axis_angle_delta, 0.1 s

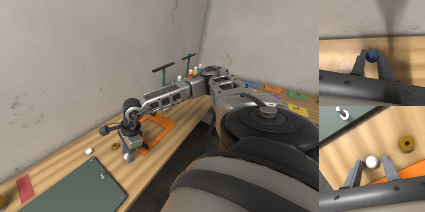R 366 -208 800, 7 25 -97, 96 -28 0, 42. L 586 431 827, 45 -13 -88, -29 -96 0, 25. Base. Head -52 36. Camera 94 -69 1240, 50 -64 -59, -79 -62 0

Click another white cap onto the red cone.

right position: 0.0 0.0 -0.4
left position: 0.0 0.0 0.0; gripper: 0.0
base: 0.0 0.0 0.0
